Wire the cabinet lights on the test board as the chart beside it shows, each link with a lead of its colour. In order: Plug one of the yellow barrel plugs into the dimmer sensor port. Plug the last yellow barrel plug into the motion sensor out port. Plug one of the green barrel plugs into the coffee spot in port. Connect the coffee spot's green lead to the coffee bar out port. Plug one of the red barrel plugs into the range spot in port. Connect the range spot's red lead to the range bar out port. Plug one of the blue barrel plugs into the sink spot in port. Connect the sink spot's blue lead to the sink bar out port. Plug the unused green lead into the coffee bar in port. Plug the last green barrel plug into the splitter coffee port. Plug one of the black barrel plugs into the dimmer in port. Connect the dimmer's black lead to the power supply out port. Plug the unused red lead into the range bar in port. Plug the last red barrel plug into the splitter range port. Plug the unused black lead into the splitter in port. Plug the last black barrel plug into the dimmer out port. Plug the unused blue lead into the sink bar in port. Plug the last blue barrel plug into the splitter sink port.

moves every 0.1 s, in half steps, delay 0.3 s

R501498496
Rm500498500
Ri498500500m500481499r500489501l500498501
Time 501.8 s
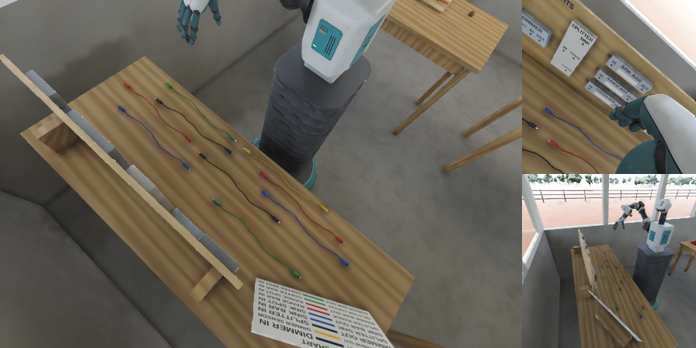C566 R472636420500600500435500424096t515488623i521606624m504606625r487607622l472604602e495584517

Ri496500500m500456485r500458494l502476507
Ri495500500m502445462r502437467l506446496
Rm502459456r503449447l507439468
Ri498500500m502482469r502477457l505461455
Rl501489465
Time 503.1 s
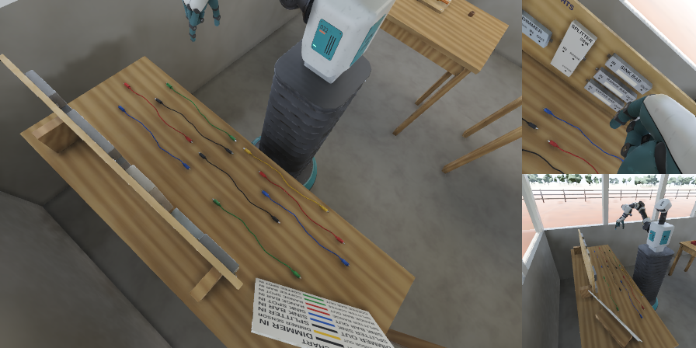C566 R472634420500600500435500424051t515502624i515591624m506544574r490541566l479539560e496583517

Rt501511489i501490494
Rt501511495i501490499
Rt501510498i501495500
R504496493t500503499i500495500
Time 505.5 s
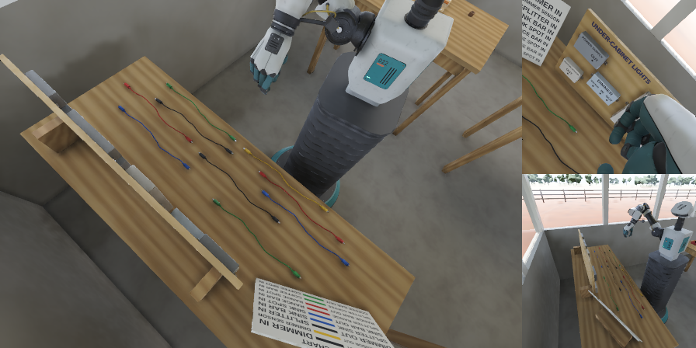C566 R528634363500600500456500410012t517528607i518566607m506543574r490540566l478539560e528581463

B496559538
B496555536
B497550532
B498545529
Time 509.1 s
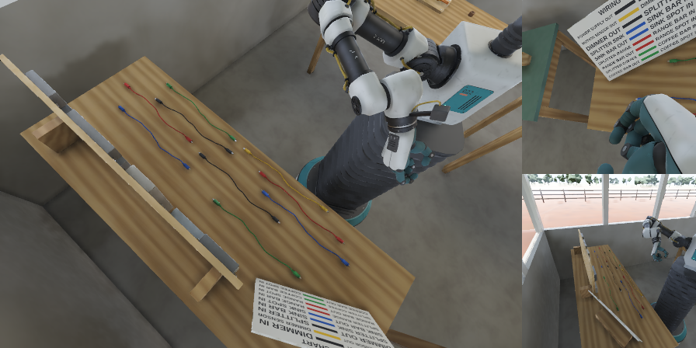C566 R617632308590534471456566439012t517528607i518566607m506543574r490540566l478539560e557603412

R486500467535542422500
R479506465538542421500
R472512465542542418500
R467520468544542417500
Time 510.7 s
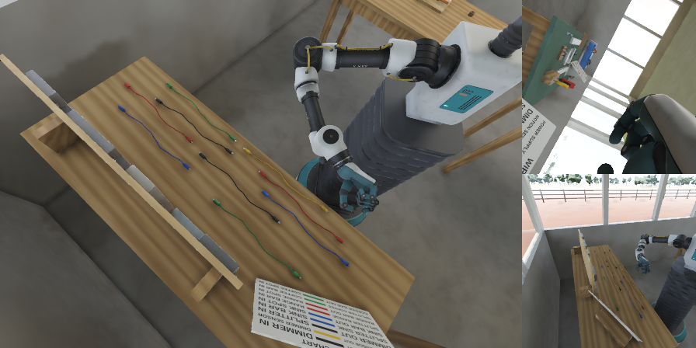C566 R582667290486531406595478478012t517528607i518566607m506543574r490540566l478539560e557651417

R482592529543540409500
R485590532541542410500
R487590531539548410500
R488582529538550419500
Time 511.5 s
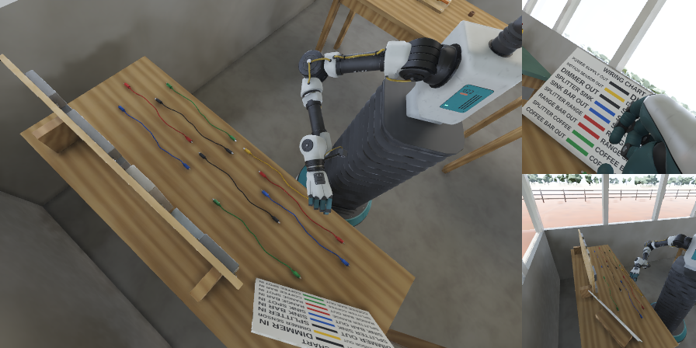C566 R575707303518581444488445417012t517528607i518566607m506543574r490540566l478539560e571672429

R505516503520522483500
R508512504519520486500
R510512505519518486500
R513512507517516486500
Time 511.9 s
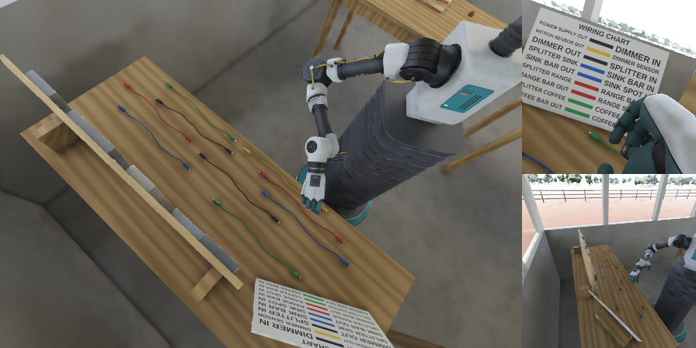C566 R575714305523585452461463415012t517528607i518566607m506543574r490540566l478539560e576679429

R513512509517514488500
R515510508515512489500
R514506506514510490500
R515506508514510490500
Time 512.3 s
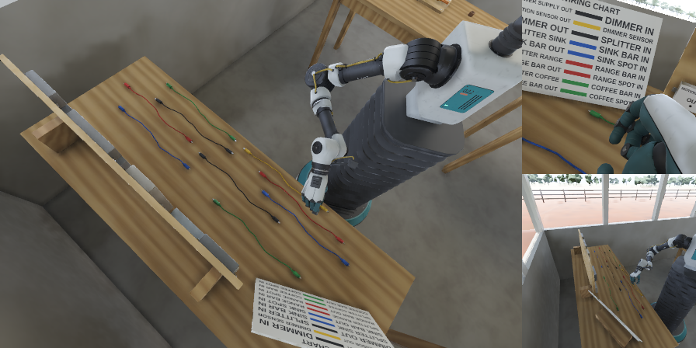C566 R577717307526588461448479417012t517528607i518566607m506543574r490540566l478539560e580684427

R515504508512508492500
R514504506510506493500
R512504505508506493500
R512502505509506495500
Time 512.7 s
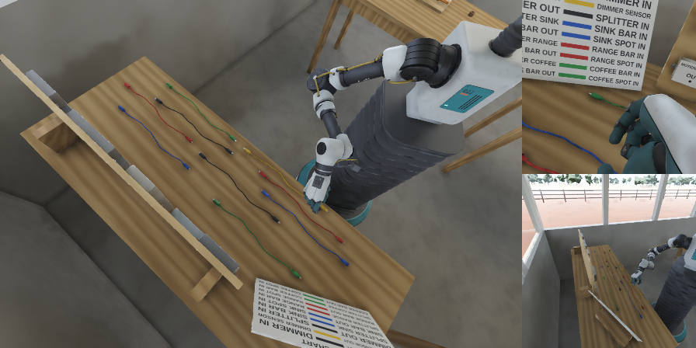C566 R580719309531589467440491420012t517528607i518566607m506543574r490540566l478539560e583687426

R509500503507504496500
R507500502505502496500
R504500501
R504498499
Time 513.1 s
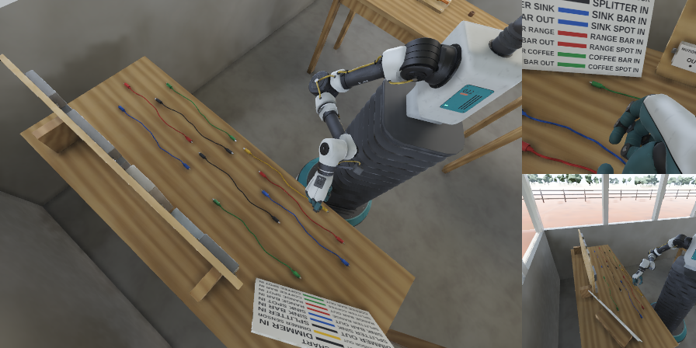C566 R582720311533590471437498422012t517528607i518566607m506543574r490540566l478539560e585690424

hold
hold
hold
hold
hold
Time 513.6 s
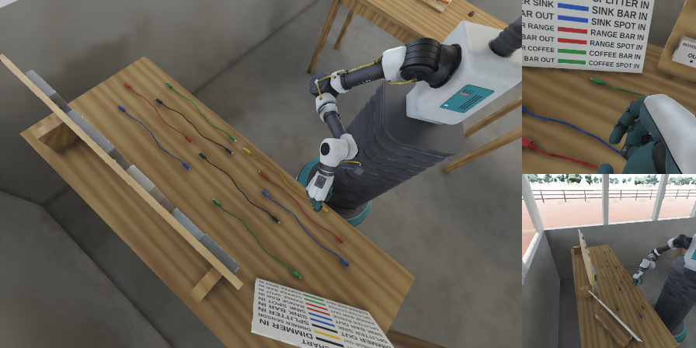C566 R583720311534590472437500422012t517528607i518566607m506543574r490540566l478539560e586690424

R502498499
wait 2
R505508503
R511520509
R520538519
R527554527
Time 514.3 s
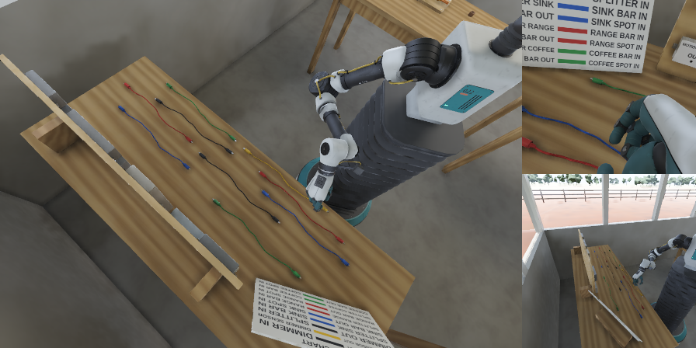C566 R583721312534590472437500422012t517528607i518566607m506543574r490540566l478539560e586690425

R530562530
R530560530
R522544523
R514526512
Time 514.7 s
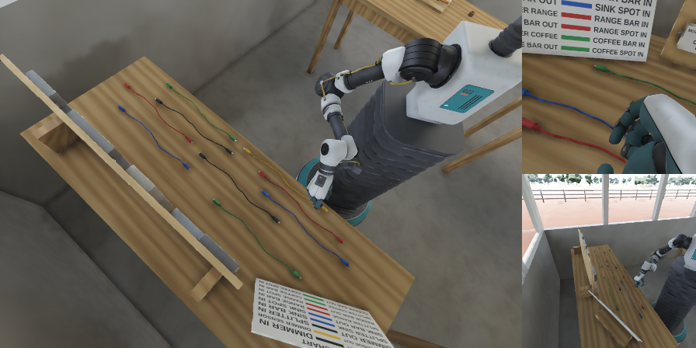C566 R587731317534590472437500422012t517528607i518566607m506543574r490540566l478539560e597695430

R506512505502500499500
hold
R501498497
hold
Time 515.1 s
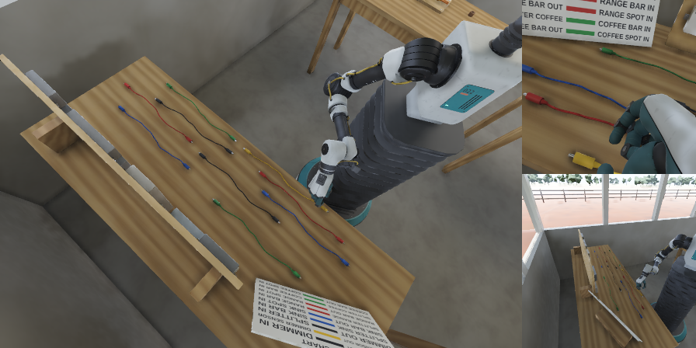C566 R591739321534590472437500423012t517528607i518566607m506543574r490540566l478539560e605698433

R503498497
R505502494
R507510489
R509522482500498500500
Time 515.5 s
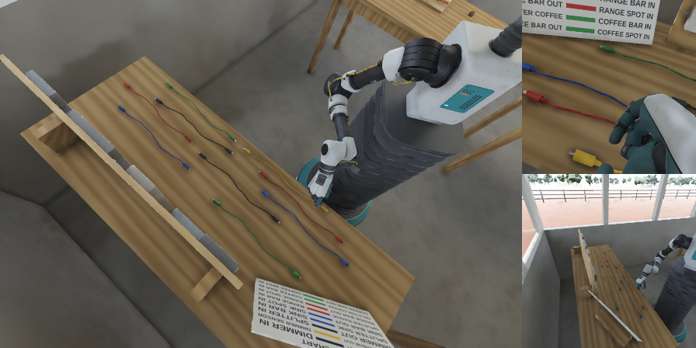C566 R591739321534590473437500423012t517528607i518566607m506543574r490540566l478539560e605698433

R514532477500496500500
R516538476
R514540479498498501500
R510536486
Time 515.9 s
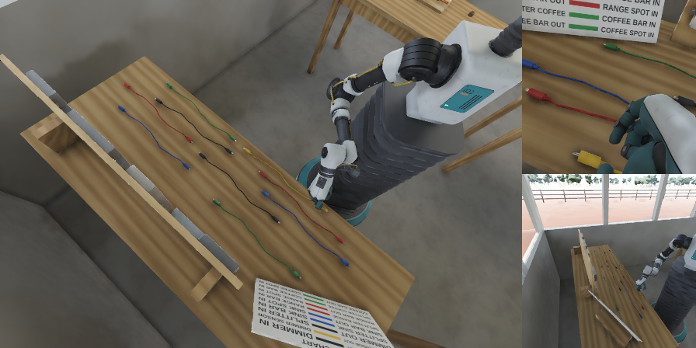C566 R592744318535590473438500422012t517528607i518566607m506543574r490540566l478539560e611702428

R506530492
R501524497
R500522500
R502514499
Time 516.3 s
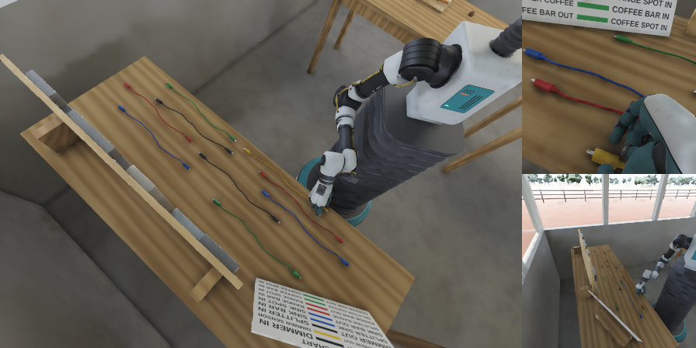C566 R594752315535590473439500421012t517528607i518566607m506543574r490540566l478539560e617705424

R502514499
hold
hold
Ri499501501
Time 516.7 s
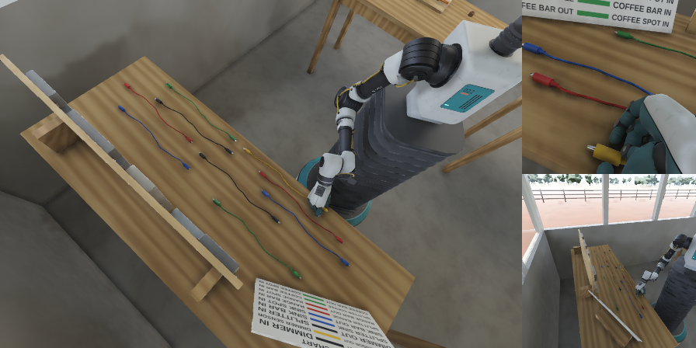C566 R594754315535590472439499421011t518528605i518566607m506543574r490540566l478539560e618705423

R503510501t498499502
R503506501i499501502
R503504501t499504501i500496501
hold
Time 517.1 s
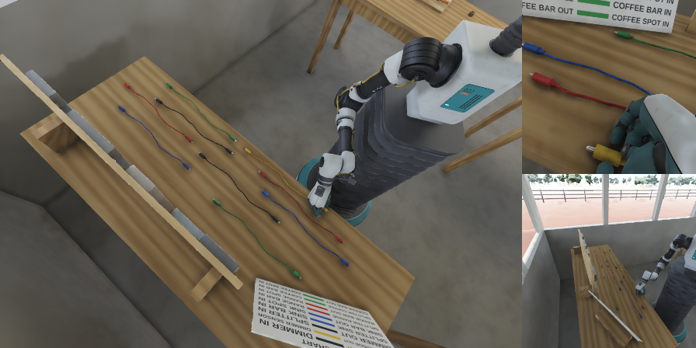C566 R594754314535590472439499421011t518528605i518566607m506543574r490540566l478539560e618705423

Ri500495500
Rt499503500i500495500
hold
Rt499500500i500495500
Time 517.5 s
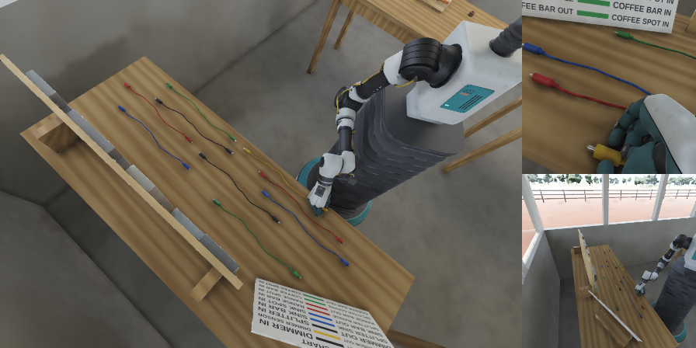C566 R594754314535590472439499421007t518531606i518563608m506543574r490540566l478539560e618705424

Rt499497500i500495500
Rt499499500i500499500
Rt500504499i501498498m500500499r500500498l501500499
Rt500508498i501495497m500500497r500500497l501500497
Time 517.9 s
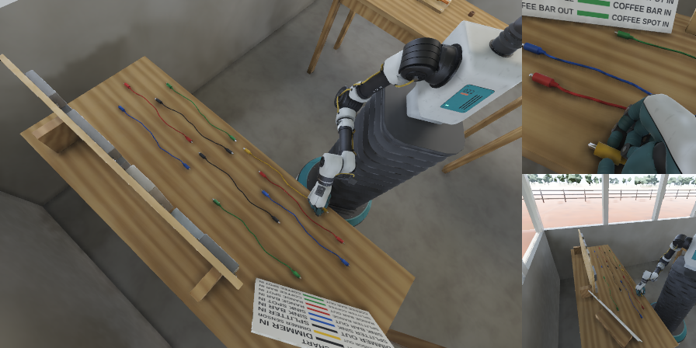C566 R594754314535590472439499421004t518532606i518558608m506543574r490540566l478539560e618705424

Rt500509497i501493497r500500497
Rt500508497i501492497m500500497r500500497l501500497
Rt500508497m500500497r500500497
Rm500500497r500500497l501500498
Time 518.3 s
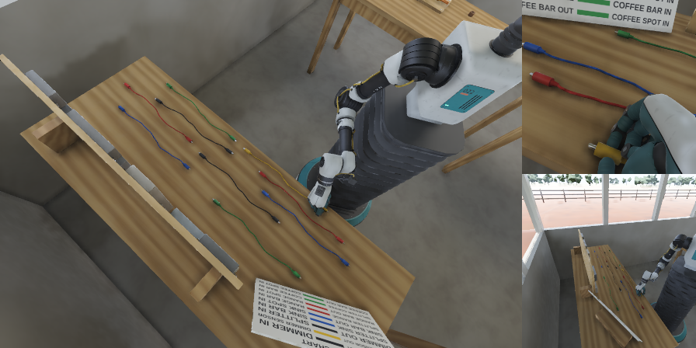C566 R594754315535590472439499421002t518534605i519558607m506543572r490540564l479539557e618705424

Rm500500497r500500497l500500498
R500500500
R500492500m500500497r500501497l500500498
R500474500501498497500
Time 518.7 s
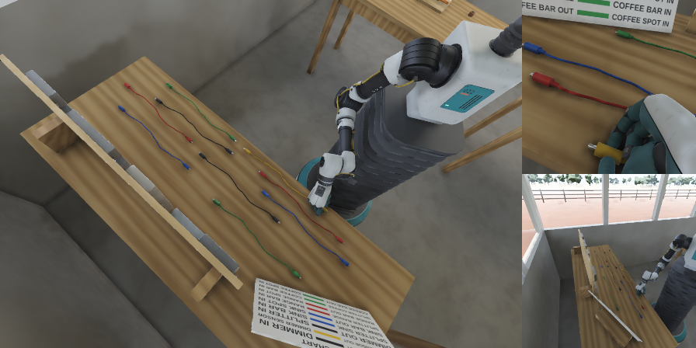C566 R594754315535590472439499421001t518534605i519557607m506543568r490540560l479539555e618705424

R502450499499498496500t500505498i501494497m500500497r500501498l500501498
R501430497496500495500t501502499i501496498m500501498r500501498
R500418494494502494500l500501499
R498412486494506494500m500501499r499502499l500501500
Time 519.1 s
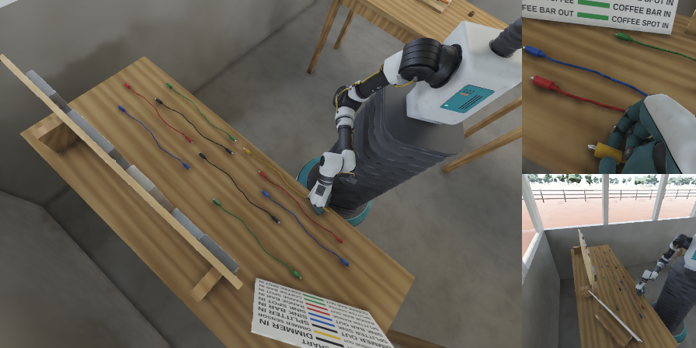C566 R594748315536589472439500421001t518534606i518558608m506543565r490541558l479540552e615704425

R494410475492510494500t500503499l500501500
R493410464491514497500
R492408454491518497500
R489408451490522495500
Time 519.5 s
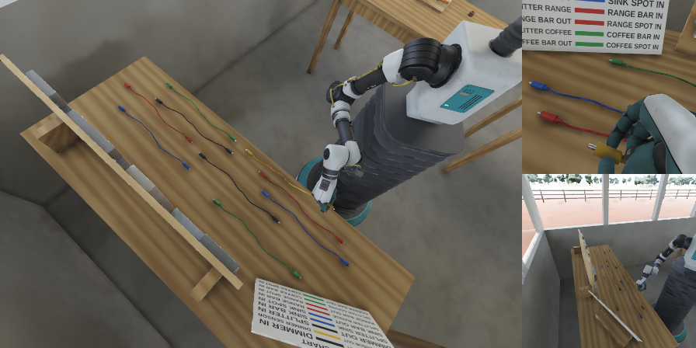C566 R593730312539586466436499423002t518534606i519558608m506545563r490542556l478541552e606701426

R490408453488522495500
R491406457488522495500
R491404459488522495500
R492402461488522495500
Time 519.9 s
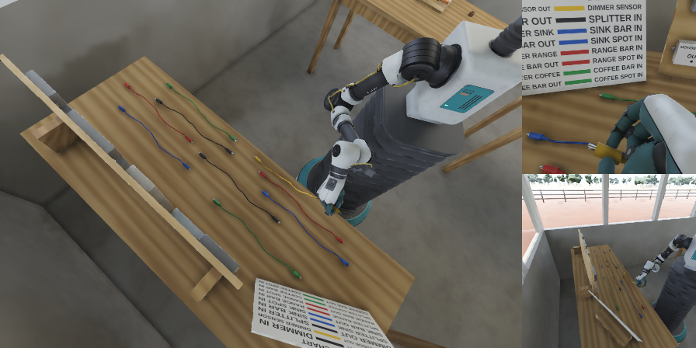C566 R591711302535581454425495434002t518534606i519558608m506545563r490543556l478541551e605704414

R493402464488522495500
R494402468487524493500
R497400471487524491500
R498398473485524492500
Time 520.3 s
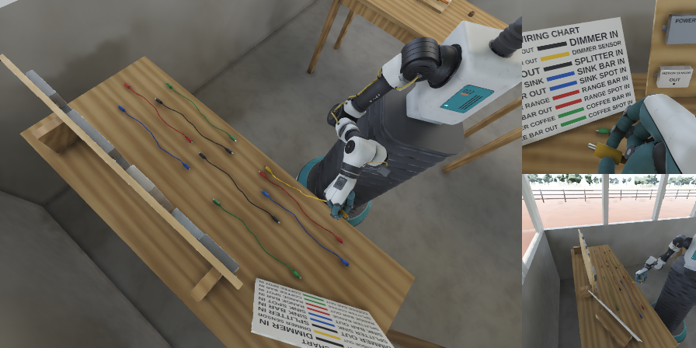C566 R588690293530575441415493448002t518534606i519558608m506545563r490543556l478541551e609706396

R499398477485524492500
R500398479485524492500
R501396483484524490500
R502402487484522490500
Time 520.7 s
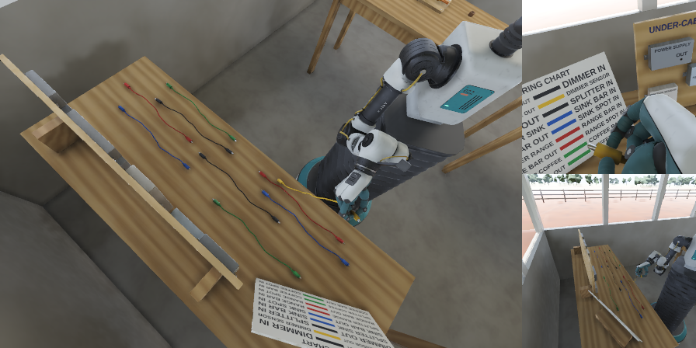C566 R587668287523566429406494465002t518534606i519558608m506545563r490543556l478541551e617704373

R503412491487520491500
R504428492489516493500
R505450496492512496500
R504472499496506499500
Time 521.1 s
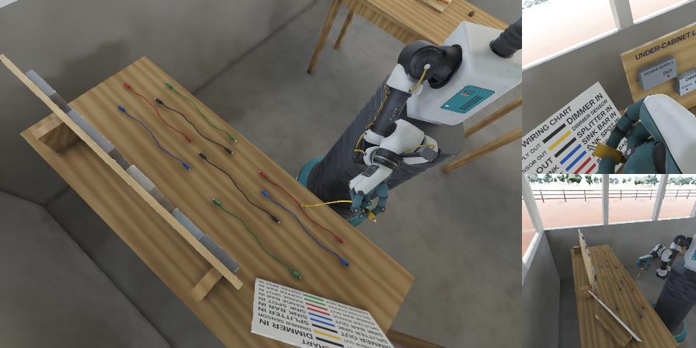C566 R586647284514557419402499482002t518534606i519558608m506545563r490543556l478541551e625694351

R503486501
hold
hold
hold
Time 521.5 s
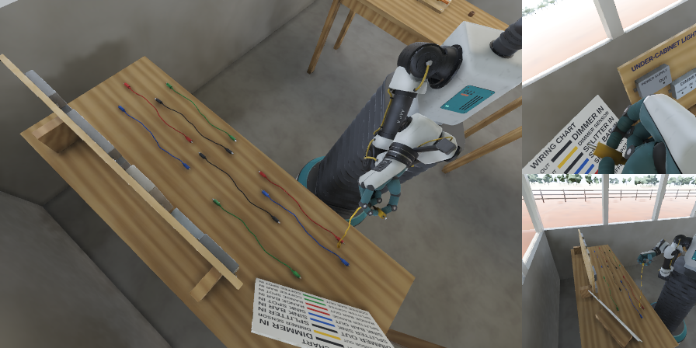C566 R586640283511553416401500487002t518534606i519558608m506545563r490543556l478541551e628690345

hold
hold
R505496503
hold
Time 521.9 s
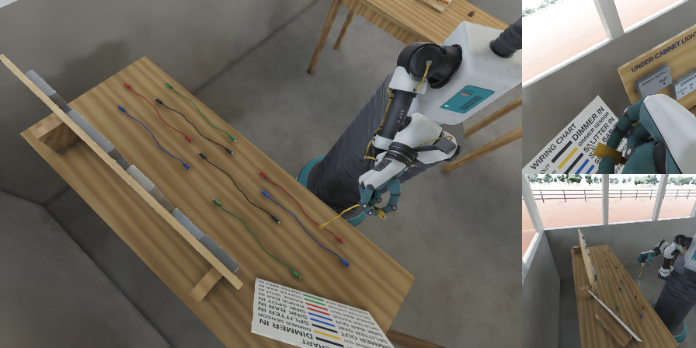C566 R586640283511553416401500487002t518534606i519558608m506545563r490543556l478541551e628690345

hold
hold
hold
B503496500
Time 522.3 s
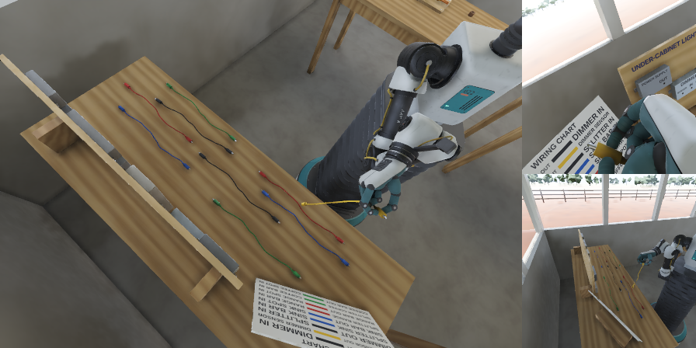C566 R586640283511553416401500487002t518534606i519558608m506545563r490543556l478541551e628690345

B509486501
B518474502
B526463503
B530456504
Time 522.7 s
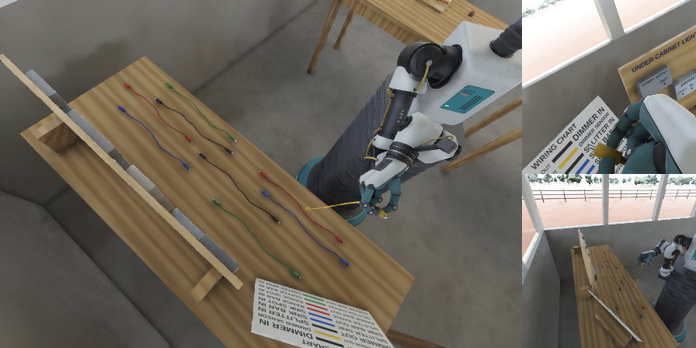C566 R585639282511553416401499487002t518534606i519558608m506545563r490543556l478541551e625690344

B531454504
B530458503
B524466503
B516477502
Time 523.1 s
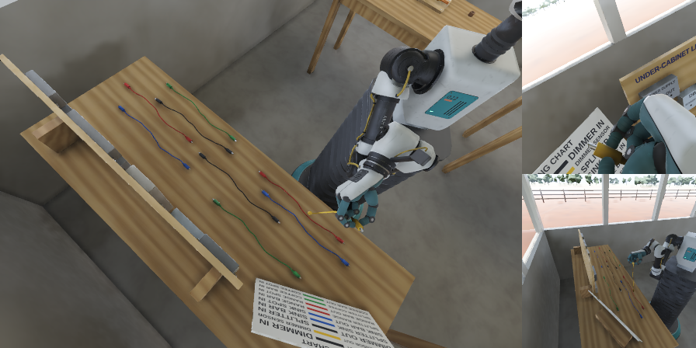C566 R564641272512553416401500486002t518534606i519558608m506545563r490543556l478541551e605690335

R519490509498500501500 B506490501
hold
hold
hold
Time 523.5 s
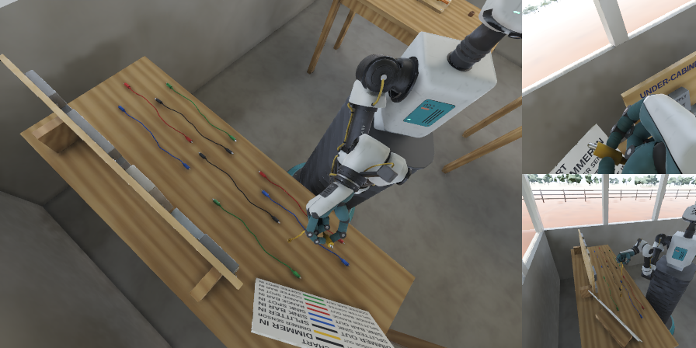C566 R552641266513553416401500485002t518534606i519558608m506545563r490543556l478541551e596689329

hold
hold
hold
hold
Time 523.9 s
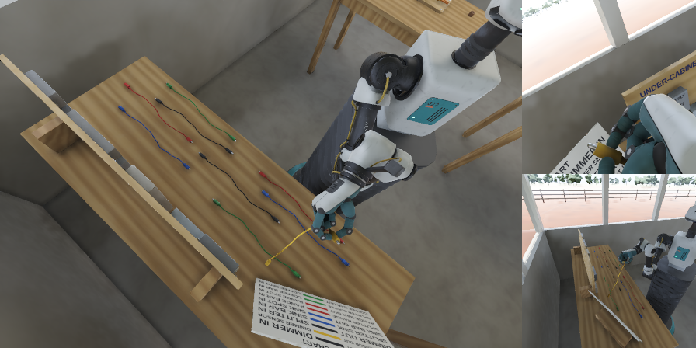C566 R555640268513553416401500485002t518534606i519558608m506545563r490543556l478541551e594690330

hold
hold
hold
R501506502
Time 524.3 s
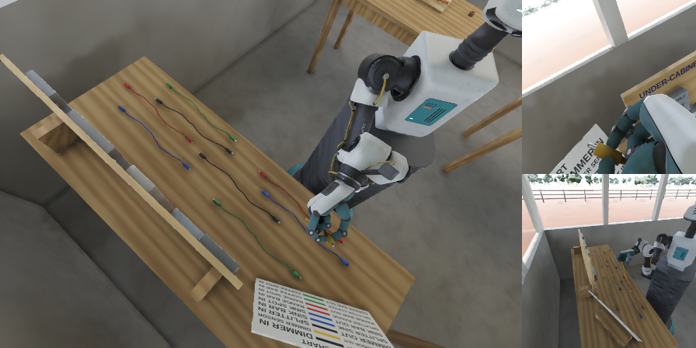C566 R553640267513553416401500485002t518534606i519558608m506545563r490543556l478541551e595690330

R501516502502502501500
R503530503504504501500
R505544503504506501500
R505556503504508501500t501503498
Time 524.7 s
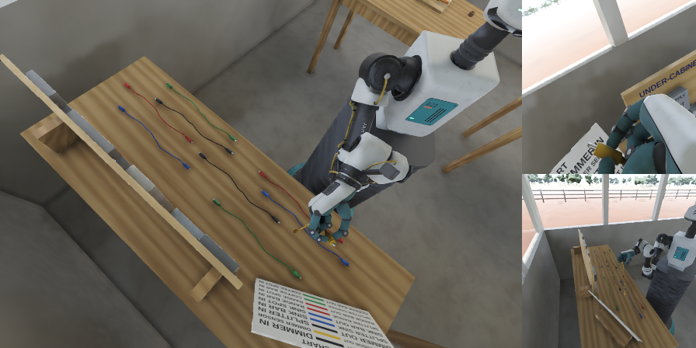C566 R553642267512554416401500486002t518534606i519558608m506545563r490543556l478541551e595691331

R501564504506510500500
R490568509510512499500
R477566515512514497500
R459562522513518494500
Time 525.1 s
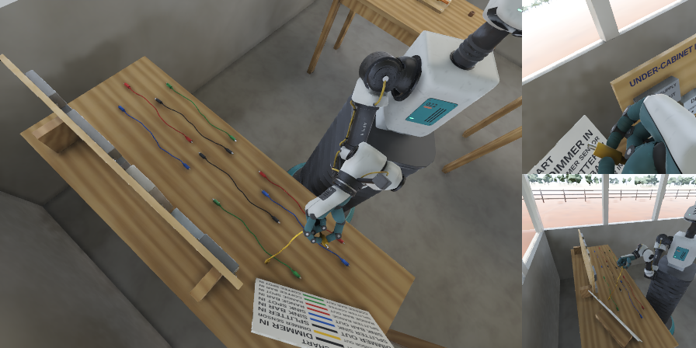C566 R553655268507557418400500491002t519534606i519558608m506545563r490543556l478541551e601697339

R444560529516522491500
R436558531516524489500
R434558532515522487500
R433558534515522487500
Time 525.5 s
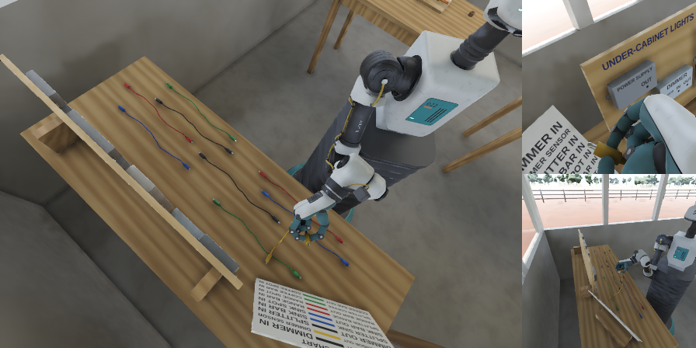C566 R544670272499565424400505505002t519534606i519558608m506545563r490543556l478541551e593702349

R431558535517524487500t501504498
R432558532514522485500t500503499
R432558532514522483500t500504498
R431560535514522483500t500503499
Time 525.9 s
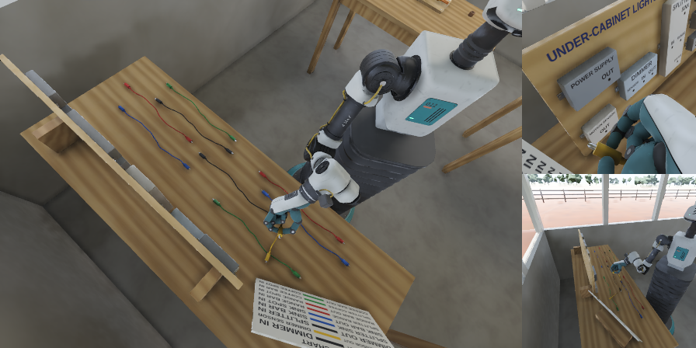C566 R528684280494573432404513523002t519534606i519558608m506545563r490543556l478541551e573702360

R430558533512520484500t501504498
R430558533510520485500t501505498i501494498
R430558533510520485500t501506497i501494497l500501499
R429560535510520483500t500505498
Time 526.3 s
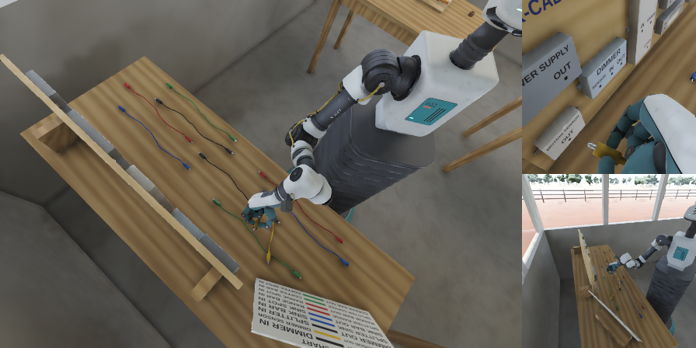C566 R513698287493580441411522539002t519534606i519558608m506545563r490543556l478541551e556697372

R430556533510520483500t501506497
R438552530508518483500t500507497i501493496
R449544525504514486500t500508497i501492496
R464530519504510491500t500508496
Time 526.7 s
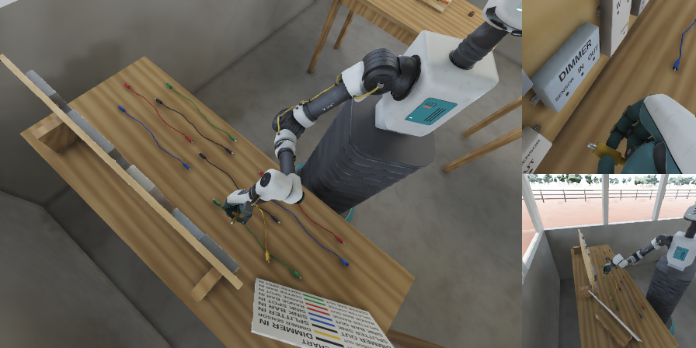C566 R497711295496585448421529554002t519534606i519557608m506545563r490543556l478542551e545689378

R478516511503506495500t501509496i502491496
R491504505t501508496i501492496
Rt501505498i501495497m500501499r500501499
Rt500504499i500496498
